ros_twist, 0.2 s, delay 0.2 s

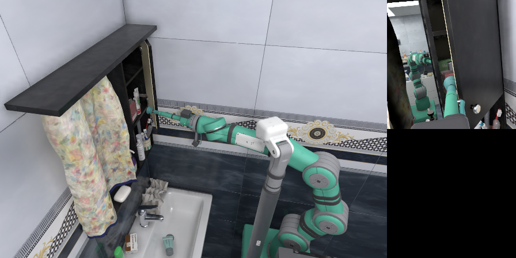R 248 665 703, 24 97 -1, 97 -24 0, 40. Camera -609 286 1295, 78 17 -60, 21 -98 0

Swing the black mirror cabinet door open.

twist: {linear: {x: 0.108, y: -0.128, z: 0.002}, angular: {x: 0.02, y: 0.00, z: -0.02}}
gripper: {position: 0.040}
